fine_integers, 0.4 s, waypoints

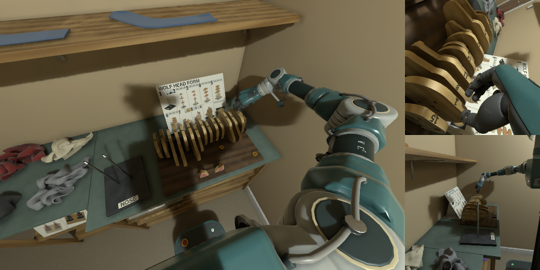R 580 -420 207, 40 0 -91, -1 100 0, 23, tips 15 28 124, 24 65 125, 6 65 125, -10 40 66, -21 39 60. Base. Head -20 53. Camera 123 -32 716, 56 -20 -80, -34 -94 0
58005,-42031,20667,-127,27249,11,2285,1495,2754,12444,2361,6549,12549,600,6529,12543,-965,3980,6633,-2084,3902,5995,0,0,0,-3512,9303

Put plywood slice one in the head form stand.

58298,-42155,16644,-97,27232,130,2309,1500,2892,12446,2360,6398,12550,599,6387,12547,-970,3971,6624,-2060,3905,6008,-20,7,1,-3496,9289
